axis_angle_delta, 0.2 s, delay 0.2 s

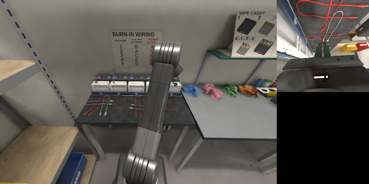R 568 -91 123, -16 62 -77, -98 -19 6, 6. Base. Head 3 38. Camera -82 3 623, 79 4 -62, 5 -100 0

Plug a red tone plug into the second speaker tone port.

position: -1.1 -1.8 4.9; rotation: -0.35 0.00 0.94 20.0; gripper: 0.0
base: 0.0 0.0 0.0
